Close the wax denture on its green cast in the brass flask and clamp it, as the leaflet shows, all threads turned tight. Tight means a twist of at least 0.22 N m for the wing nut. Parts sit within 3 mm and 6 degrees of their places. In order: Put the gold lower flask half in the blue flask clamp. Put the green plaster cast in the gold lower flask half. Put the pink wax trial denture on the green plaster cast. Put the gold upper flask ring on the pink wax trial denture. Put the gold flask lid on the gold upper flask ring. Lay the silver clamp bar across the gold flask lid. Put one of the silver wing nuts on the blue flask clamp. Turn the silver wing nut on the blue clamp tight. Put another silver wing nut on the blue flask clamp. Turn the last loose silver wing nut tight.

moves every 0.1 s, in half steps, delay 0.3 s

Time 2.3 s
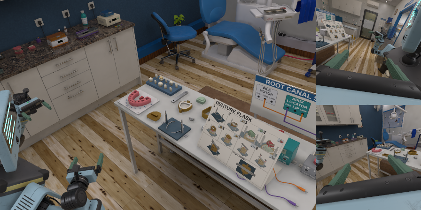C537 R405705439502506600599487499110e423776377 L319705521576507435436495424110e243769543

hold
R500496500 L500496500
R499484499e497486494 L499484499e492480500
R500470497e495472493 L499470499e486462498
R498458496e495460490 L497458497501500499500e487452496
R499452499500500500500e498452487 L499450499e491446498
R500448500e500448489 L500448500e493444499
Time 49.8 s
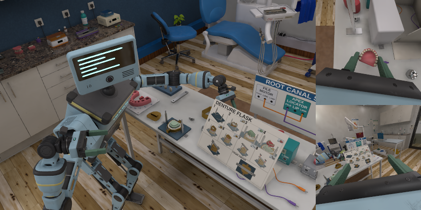C537 R434672427599506512513487402110e369743402 L590761560527576442409500458053e506728622

L389498488499538501500
L388500486499538501500
L388500486499538501500
L389498488499538501500e477494534
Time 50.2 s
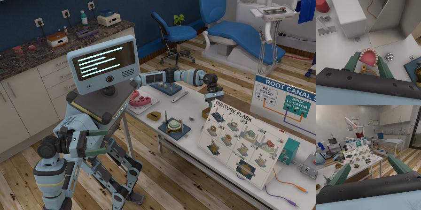C537 R434672427599506512513487402110e369743402 L566758558511576437401501484053e500729635

L389500488499538501500
L389500488499538501500
L389500488500538500500
L391500489500538500500
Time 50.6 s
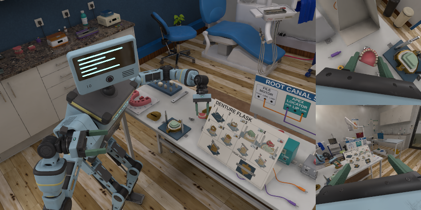C537 R434672427599506512513487402110e369743402 L542758555493576436401501511053e494729644

L393504489499536501500
L400504490499534501500
L418508492499530501500
L437510494499522501500
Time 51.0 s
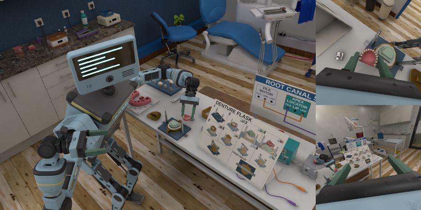C537 R434672427599506512513487402110e369743402 L518758553476577440408501538053e491729649

L463512496499512501500
L484510499500506500500
L497508500
hold
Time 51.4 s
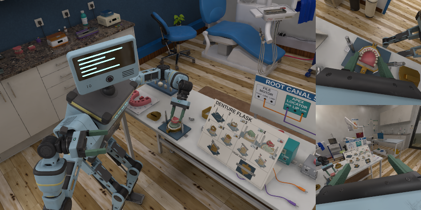C537 R434672427599506512513487402110e369743402 L501760551465576445416501555053e489730650

L500502500
hold
hold
hold
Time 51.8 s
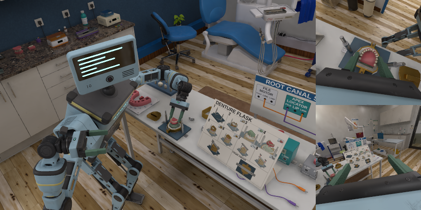C537 R434672427599506512513487402110e369743402 L500761551464576446417501556053e489731650

L500502497
L501506496501500501500
L500510497
L500512497
L499512499
L500512500e500496500
L500512500
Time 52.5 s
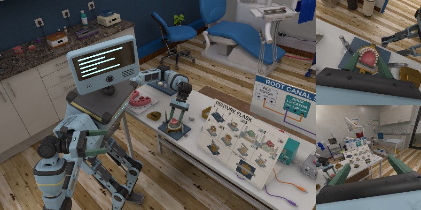C537 R434672427599506512513487402110e369743402 L501762551463576447417500556053e489731649

L500510500
L500510500
hold
L500500500500500500500
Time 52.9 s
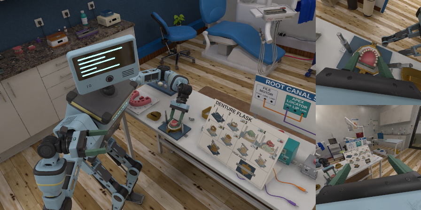C537 R434672427599506512513487402110e369743402 L500765551463576447417500556053e489731650

hold
hold
hold
hold
